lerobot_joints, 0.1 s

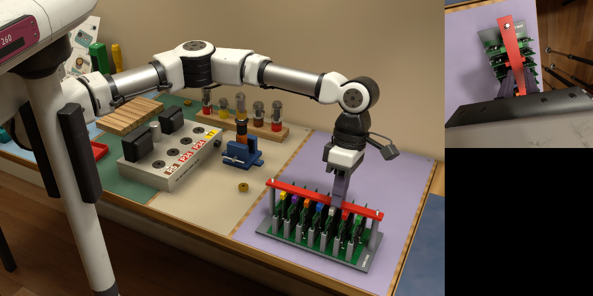R joints 36 92 92 72 73 88 -3, 384 -580 118, -23 6 -97, -94 24 24, 21. Torso joints 645. Base. Camera -398 -576 751, 80 25 -55, 27 -96 -4
{"j1.pos": 35.7, "j2.pos": 92.2, "j3.pos": 91.6, "j4.pos": 72.0, "j5.pos": 73.5, "j6.pos": 88.2, "j7.pos": -2.9, "grip.pos": 19, "t1.pos": 645.3, "forward.pos": 0.0, "left.pos": 0.0, "turn_left.pos": 0.0}

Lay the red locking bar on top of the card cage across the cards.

{"j1.pos": 35.9, "j2.pos": 92.2, "j3.pos": 91.6, "j4.pos": 71.8, "j5.pos": 73.3, "j6.pos": 88.4, "j7.pos": -3.1, "grip.pos": 31, "t1.pos": 645.3, "forward.pos": 0.0, "left.pos": 0.0, "turn_left.pos": 0.0}
